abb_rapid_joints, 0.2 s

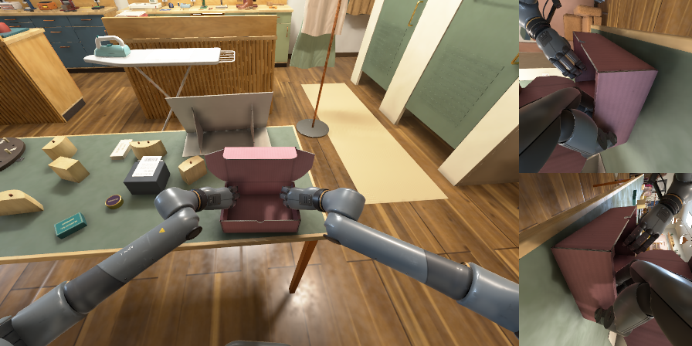R joints 24 55 -54 114 29 -27 -37, 574 -100 56, 74 -2 -67, -1 100 -4, 13, tips 19 38 122, 25 67 123, 6 67 123, -14 67 121. L joints 6 46 -34 118 32 -37 -53, 563 151 54, 73 10 -67, -10 99 4, 12, tips 21 -41 123, 26 -69 124, 6 -70 123, -15 -69 120. Torso joints 670. Base. Head 3 46. Camera 132 4 626, 70 3 -72, 5 -100 0
T_ROB_R: MoveAbsJ [23.5,55.3,-54.4,114.3,28.6,-27.0,-37.2], vmax, fine, tool0;
T_ROB_R: g_MoveTo 12.7;
T_ROB_R: Set_thumb [18.9,37.7,122.4];
T_ROB_R: Set_index [25.3,66.7,123.3];
T_ROB_R: Set_middle [5.6,67.1,122.5];
T_ROB_R: Set_ring [-14.4,67.3,120.8];
T_ROB_L: MoveAbsJ [5.7,46.1,-34.3,118.0,31.5,-36.8,-52.8], vmax, fine, tool0;
T_ROB_L: g_MoveTo 11.6;
T_ROB_L: Set_thumb [20.9,-41.2,123.4];
T_ROB_L: Set_index [25.5,-68.9,123.6];
T_ROB_L: Set_middle [5.6,-69.7,122.8];
T_ROB_L: Set_ring [-14.6,-69.0,120.1];
Set_torso [669.9];
Set_base [0.0,0.0,0.0];
Set_head [2.8,45.7];

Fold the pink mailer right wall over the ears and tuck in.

T_ROB_R: MoveAbsJ [26.4,61.0,-53.5,122.0,34.6,-32.3,-34.5], vmax, fine, tool0;
T_ROB_R: g_MoveTo 53.5;
T_ROB_R: Set_thumb [16.8,11.0,122.5];
T_ROB_R: Set_index [26.9,83.7,124.4];
T_ROB_R: Set_middle [5.6,84.1,123.6];
T_ROB_R: Set_ring [-15.4,78.7,120.8];
T_ROB_L: MoveAbsJ [6.4,50.0,-31.8,125.2,35.3,-43.5,-48.6], vmax, fine, tool0;
T_ROB_L: g_MoveTo 42.9;
T_ROB_L: Set_thumb [18.4,-22.0,122.9];
T_ROB_L: Set_index [26.9,-80.6,124.5];
T_ROB_L: Set_middle [5.6,-80.4,123.8];
T_ROB_L: Set_ring [-15.1,-76.9,121.2];
